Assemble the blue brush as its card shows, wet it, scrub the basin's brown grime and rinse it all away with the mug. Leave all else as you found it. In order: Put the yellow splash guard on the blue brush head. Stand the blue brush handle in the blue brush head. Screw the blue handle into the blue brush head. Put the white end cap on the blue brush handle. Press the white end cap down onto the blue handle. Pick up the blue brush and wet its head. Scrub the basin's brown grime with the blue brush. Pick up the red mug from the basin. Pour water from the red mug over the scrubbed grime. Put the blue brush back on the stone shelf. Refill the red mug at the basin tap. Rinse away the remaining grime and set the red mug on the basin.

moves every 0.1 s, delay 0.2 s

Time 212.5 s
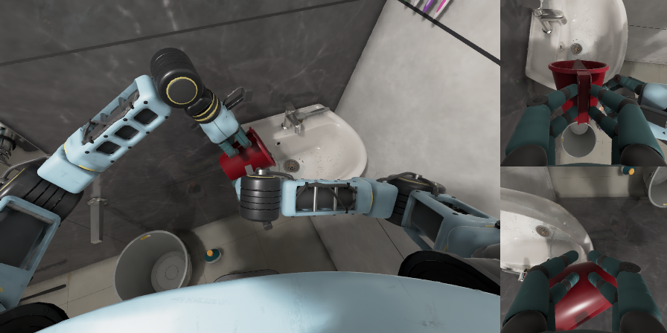C559 R504623315496585552405513471013t519485631i519514631m481514631r481485631e581593290 L496598330538591513541496409011t518514631i519487630m481487630r481513631e415578286

R509500502 L513499503498500503500
R510500503 L513499503499500503500t501473485m500539471
R509501503 L512500503499500503500
R506500502
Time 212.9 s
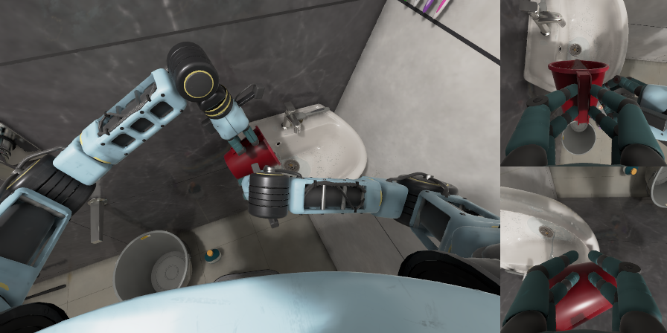C559 R508623316496585552405513471013t519485631i519514631m481515631r481485631e585592289 L500598332535593512541496409011t518514631i519487630m481487630r481513631e420576289

R503500500 L504499500
hold
Rr500500499
hold
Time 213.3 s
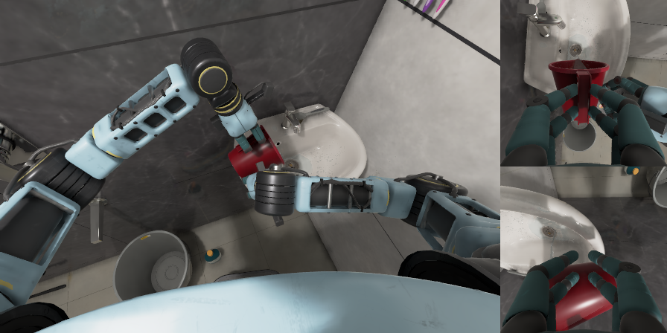C559 R510623317496585552405513471013t519485631i519514631m481515631r481485631e587591288 L503598333532594511541497409011t519514631i519487630m481487630r481514631e424575291

hold
R498498499 L494499495501500495500
R496497498 L487498493503500490500
R493496497 L481498490505500486500
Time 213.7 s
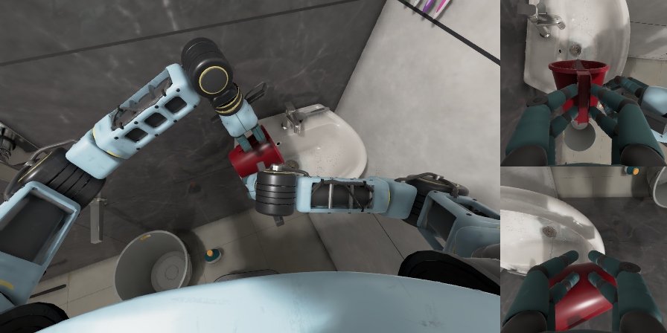C559 R510623317496585553405513471013t519485631i519514631m481514631r481485631e587591288 L504598333533594511541497409011t519514631i519487630m481487630r481513631e424575291

R492496496500500500500r500500501 L478499489506500484500
R493497497 L479501489507500483500
R495497497 L480502489507500483500
R496498498 L482502490507500483500
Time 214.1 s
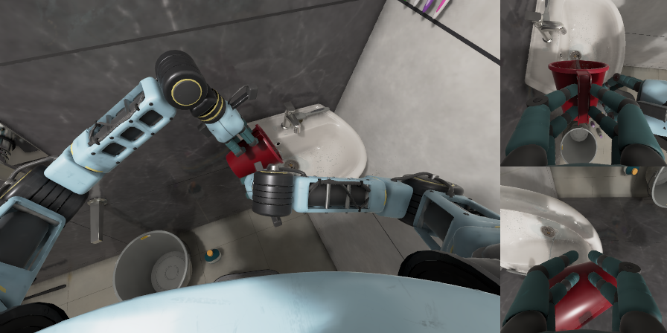C559 R509622316496585552405513471013t519485631i519514631m481514631r481485631e585591289 L499598331545588516540496409011t519514631i519487630m481487630r481513631e414580284

R497498498 L484503490507500483500e470509461
R498499499 L486505491507500483500
L487507492507500483500
R500500500m500501501 L488509493507500483500
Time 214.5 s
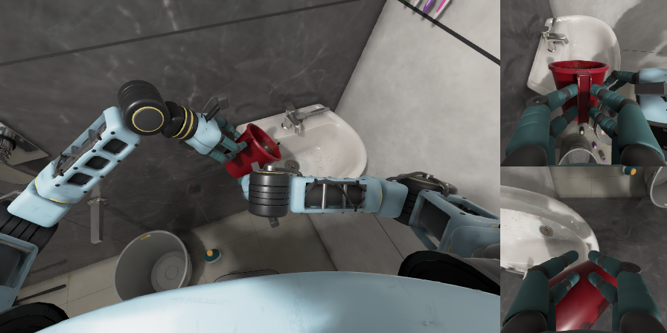C559 R507622316496585552405513471013t519485631i519514631m481514631r481486631e584592290 L492598328562575524540496408011t519514631i519487630m481487630r481513630e403585270

R501500500 L490510493507500483500
R502500501 L491511494507500484500
R503500501 L493511495507500485500
R504501501 L495511496506500485500
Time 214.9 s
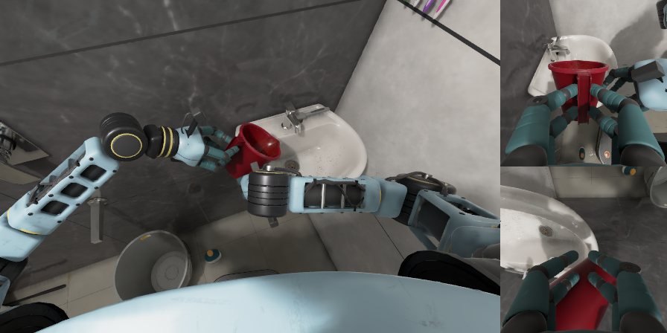C559 R507622316496585552405513470013t519485631i519514631m481514631r481485631e584592290 L488601326576558530539497408011t519514631i519487630m481487630r481513630e395587256

R504501501 L496511496506500486500
R504501501 L497510497506500486500
R504500501 L498510497505501488500
L499507497503501492500
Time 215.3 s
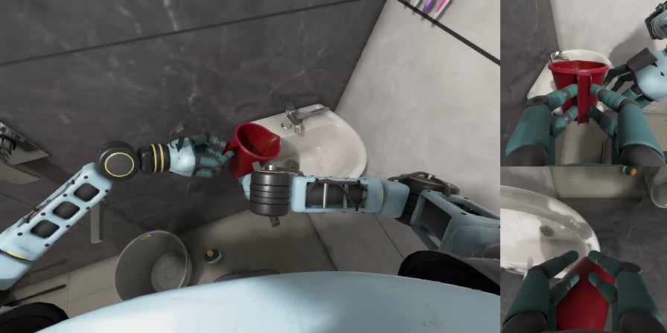C559 R508622316496585552405513470013t519485631i519514631m481514631r481485632e585592289 L486604325584541535539498408011t519514631i519487630m481487630r481513630e393589246

hold
Rm500501500 L501501498500500498500
Li500538473m500539472r500461472
hold
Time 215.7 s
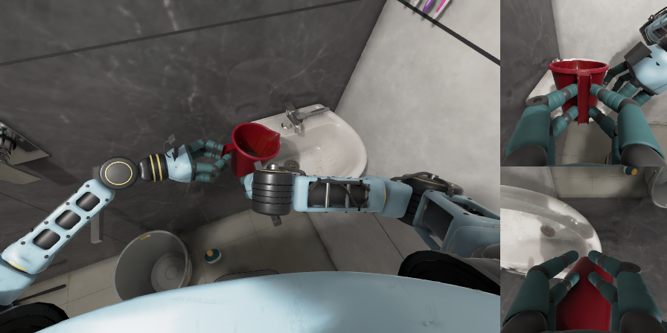C559 R509622317496585552405513470013t519485631i519514631m481515632r481485632e586591289 L485606325588530537539499408011t519514631i519487630m481487630r481513631e394592241

hold
R503500494t500494500i500506500m500507500r500495500 L503500504501501499500
R506501490499500500500t500483500i500518500m500521499r500483500 L505501510501500497500
R513502490498500500500t500483500i500518500m500523499r500482500 L507502518502499495500
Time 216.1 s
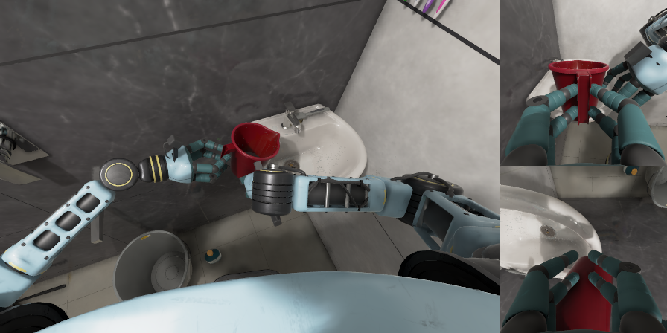C559 R509622317496585552405513470013t519485631i519514631m481515631r481485632e586591289 L485607325588529537539498408011t519514631i519487630m481487630r481513630e394592240

R521502495496500500500m500513499 L508503523503498494500
R528501501495500500500m500503500 L508504525504498493500
R533500507494500500500 L508504526504498493500
R535500510493499500500 L507505525504497493500
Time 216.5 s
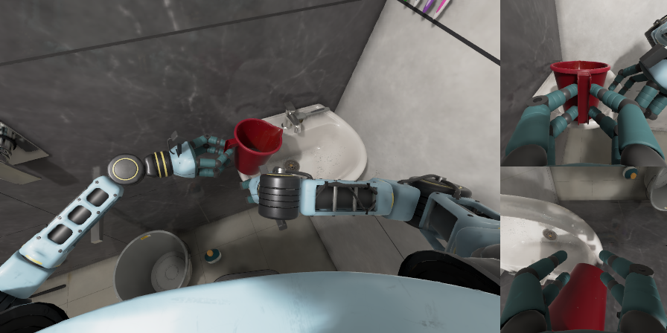C559 R512623314495586550405513470046t519468631i519531632m481535631r481469632e590591287 L487607330589524538540498408011t519514631i519487631m481487630r481513630e399596243

R536500512493499500500 L507506523504497494500
R536499512493499500500 L506506521504497494500
R537498513494500499500 L505507519503498495500
R537498515494500499500 L505508518503498495500
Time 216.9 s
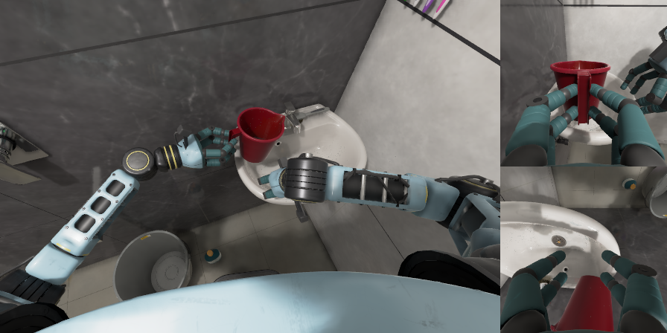C559 R524623317495590543406510468050t519467631i519533631m481533631r481467632e602584283 L489609339590515541542499409011t519514631i519487631m481487630r481513630e407601247

R537497516495500500500 L505509518503498495500
R536497516496500500500 L505509518503498495500
R534497514496500500500 L505509517503498495500
R528498512 L504508515503498495500
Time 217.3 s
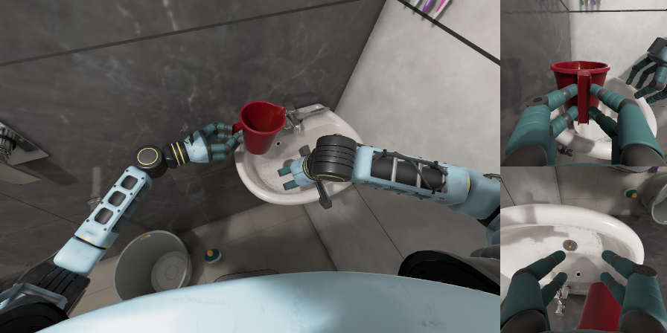C559 R537623322495593536406508467050t519467631i519533631m481533631r481467632e612575279 L491612347590508544544500410011t519514631i519487631m481487630r481513630e415604251

R520498509498500500500 L503508513502498496500
R512498505 L502505508
L501502504501499499500
hold
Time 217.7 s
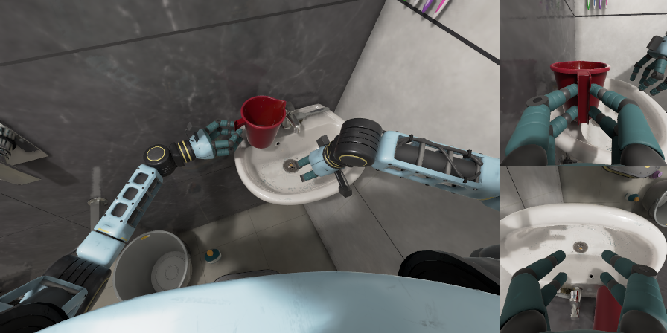C559 R547622327495594533406506467050t519467631i519533631m481533631r481467632e618567275 L492615353589501545545500411011t519514631i519487631m481487630r481513630e422606254

hold
hold
hold
hold
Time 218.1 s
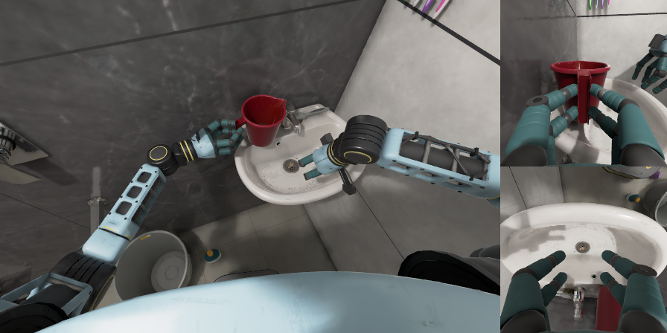C559 R549622328495595532406506467050t519467631i519533631m481533631r481467632e619566274 L493616354589501546546500411011t519514631i519487631m481487630r481513630e424606255

R498500499 L498499498
hold
R498499498
hold
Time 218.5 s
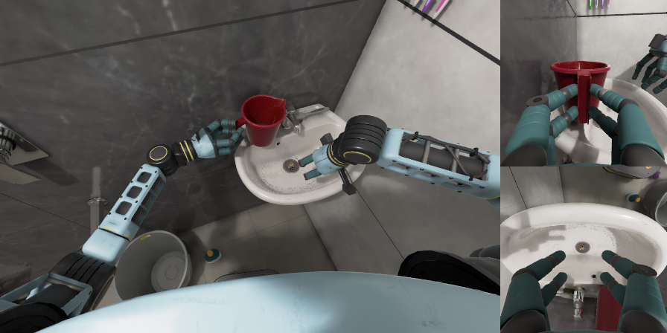C559 R548622328495595532406506467050t519467631i519533631m481533631r481467632e619566274 L493616354589501546546500411011t519514631i519487631m481487630r481513630e424606255

hold
hold
L498501502t499473485m500539473r500461471
L496503504500499500500
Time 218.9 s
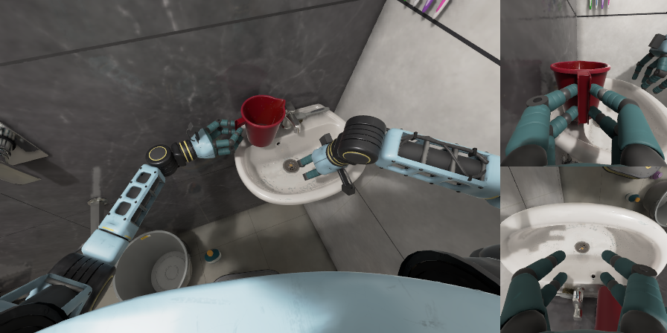C559 R548622327495595532406506467050t519467631i519533631m481533631r481467632e619566274 L492616354589501546546500411011t519514631i519487631m481487630r481513630e424606255

L495504506
L495504506
L496503504
L498501502
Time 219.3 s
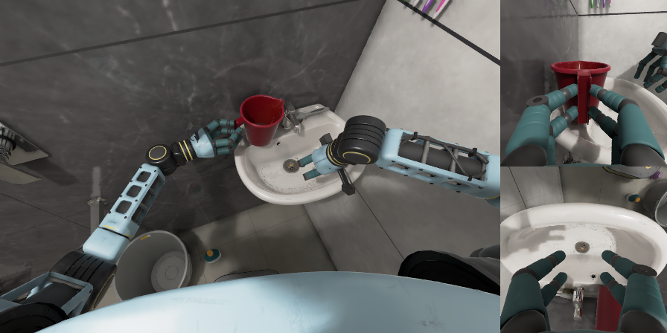C559 R548622327495595532406506467050t519467631i519533631m481533631r481467632e619566274 L492617355588501547547500412011t518514631i519487631m481486630r481513630e424606256

hold
hold
hold
hold
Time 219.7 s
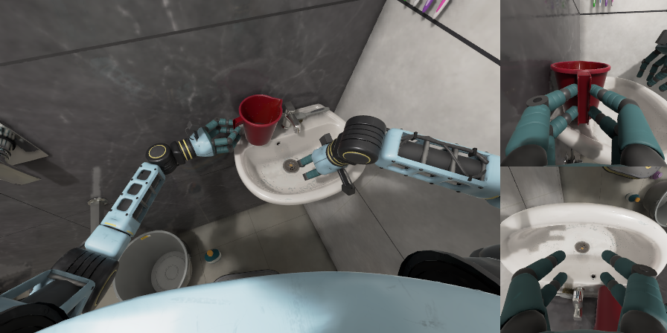C559 R548622327495595532406506467050t519467631i519533631m481533631r481467632e619566274 L491618357588501547547500412011t518514631i519487631m481486630r481513630e425606257

L499501499
L499502499
L499503498
L500503498
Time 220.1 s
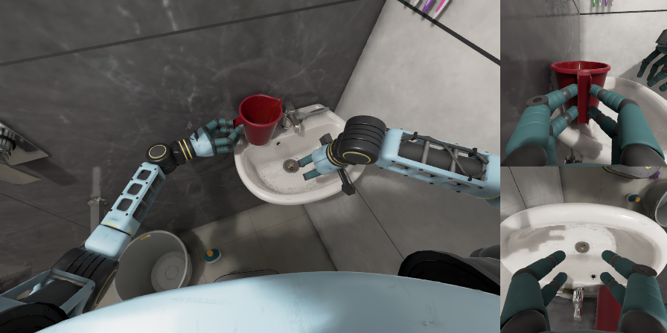C559 R548622327495595532406506467050t519467631i519533631m481533631r481467632e619566274 L491618357588501547547500412011t518514631i519487631m481486630r481513630e425606257

L500504498
L500504499
L499504499
L500499499
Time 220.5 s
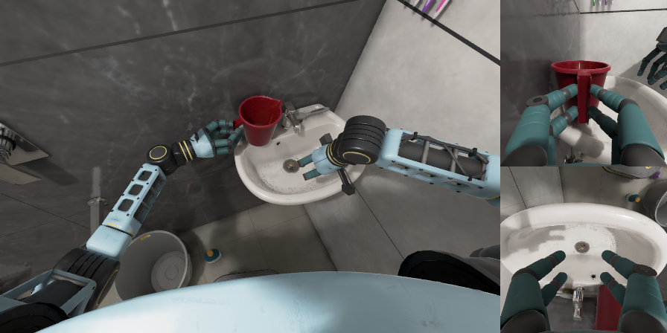C559 R548622327495595532406506467050t519467631i519533631m481533631r481467632e619566274 L491620357588501547547500412011t518514631i519487631m481486630r481513630e425606257

hold
hold
hold
hold
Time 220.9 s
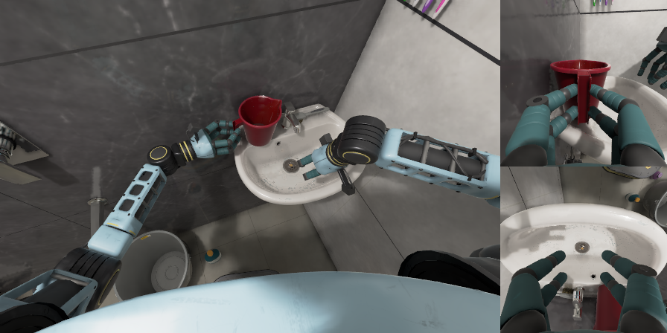C559 R548622328495595532406506467050t519467631i519533631m481533631r481467632e619567274 L491620357588501547547500412011t518514631i519487631m481486630r481513630e426606257

hold
Lt500479490i500531482m500531482r500469481
Lt500492497i500511495m500512495r500488495
Lt500501500i500499500m500499500r500501500
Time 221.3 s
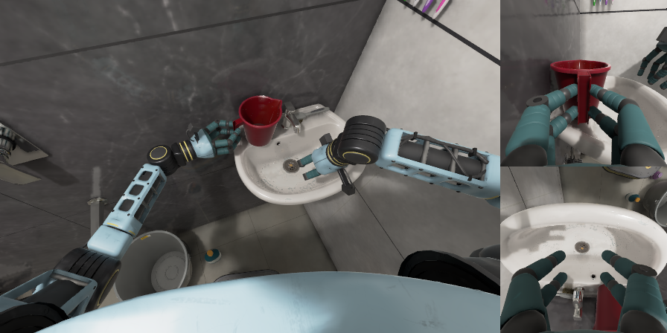C559 R548622328495595532406506467050t519467631i519533631m481533631r481467632e619566274 L491620357588501547547500412011t518514631i519487631m481486630r481513630e426606257

Lt500503500i500497500m500497500r500503500
Lt500505500i500496500m500496500r500505500
Lt500510500i500491500m500491500r500509500
Lt500508500m500493500
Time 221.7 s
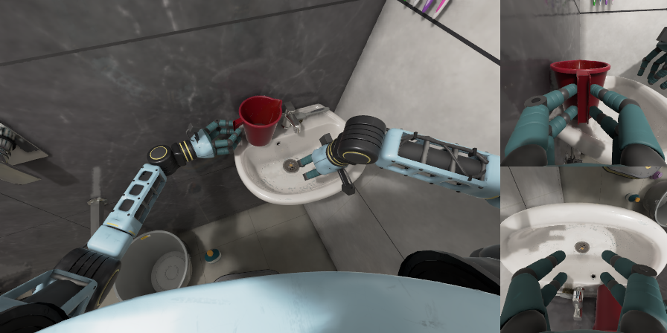C559 R548622328495595532406506467050t519467631i519533631m481533631r481467632e619566274 L491620357588501547547500412016t518516631i519484631m481484631r481516631e426606257

Lt500504500i500495500r500505500
hold
hold
hold
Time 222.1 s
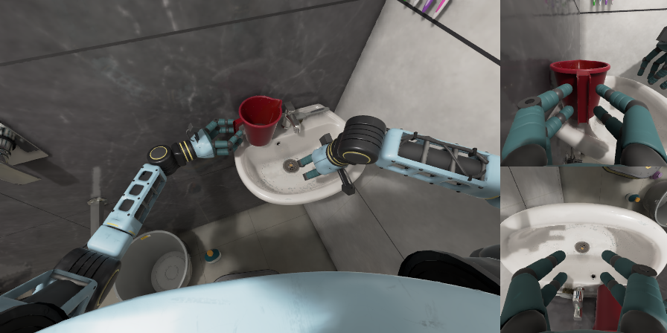C559 R548622328495595532406506467050t519467631i519533631m481533631r481467632e619566274 L491620357588501547547500412032t518524631i519476631m481476631r481524631e426606257

hold
L492499494t500509500i500491500m500491500r500509500
L484499490
L477499485499500500500
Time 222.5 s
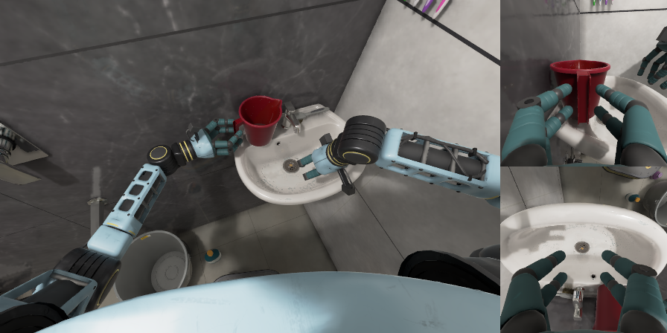C559 R548622328495595532406506467050t519467631i519533631m481533631r481467632e619566274 L491620357588501547547500412032t518524631i519476631m481476631r481524631e426606257

L474497480
L477494473
L482492466
L487489460
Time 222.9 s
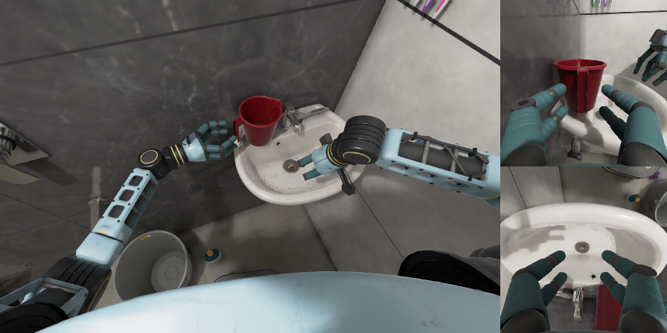C559 R548622327495595532406506467050t519467631i519533631m481533631r481467632e619566274 L484620353588502547547499412049t518533631i519468631m481468631r481532631e421606252

L490488455
L492487454
L493487455e482492460
L494488461e485491466
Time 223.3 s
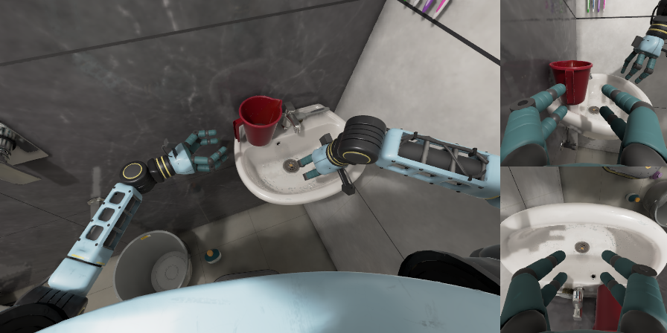C559 R548622328495595532406506467050t519467631i519533631m481533631r481467632e619566274 L479616340588502547548499412050t518533631i519467631m481467631r481533631e414606239

L496491468e489492473
L498494480e494495484
hold
L499499497
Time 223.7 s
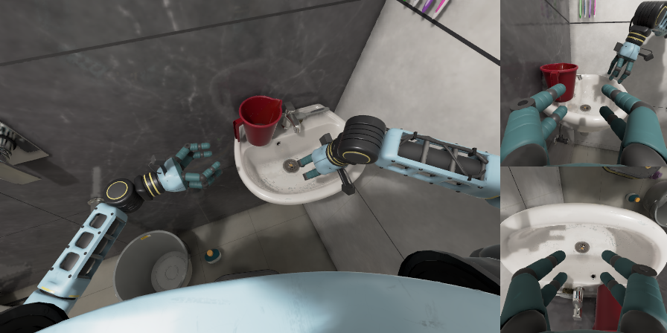C559 R548622328495595532406506467050t519467631i519533631m481533631r481467632e619567275 L477613326588502547548499412050t518533631i519467631m481467631r481533631e408603227

hold
hold
hold
hold
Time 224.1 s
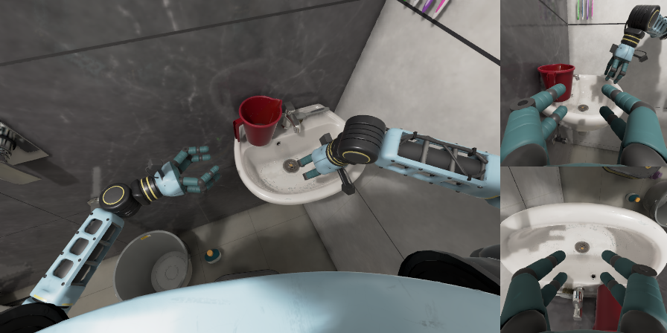C559 R548622328495595532406506467050t519467631i519533631m481533631r481467632e619567274 L476612324588501547547499412050t518533631i519467631m481467631r481533631e408603225

hold
hold
hold
hold
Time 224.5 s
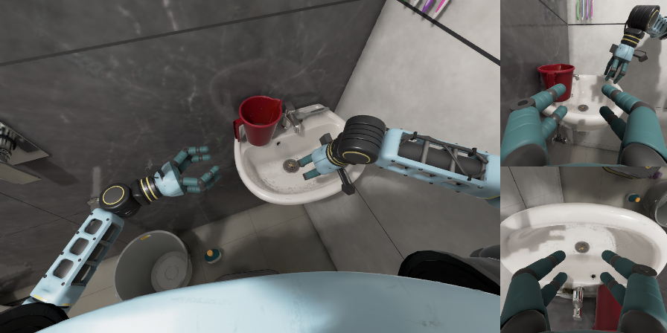C559 R548622328495595532406506467050t519467631i519533631m481533631r481467632e619567275 L476612324588501547547499412050t518533631i519467631m481467631r481533631e408603225

hold
hold
hold
hold
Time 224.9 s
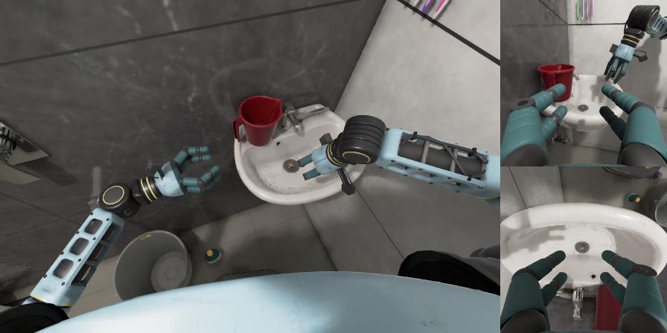C559 R548622328495595532406506467050t519467631i519533631m481533631r481467632e619567274 L476612324588501547547499412050t518533631i519467631m481467631r481533631e408603225

hold
hold
hold
hold
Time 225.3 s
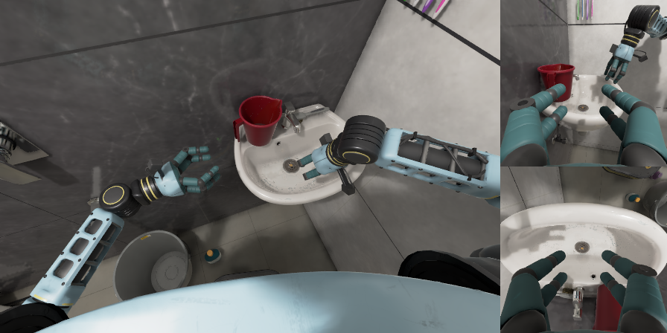C559 R548622328495595532406506467050t519467631i519533631m481533631r481467632e619567274 L476612324588501547547499412050t518533631i519467631m481467631r481533631e408603225

done
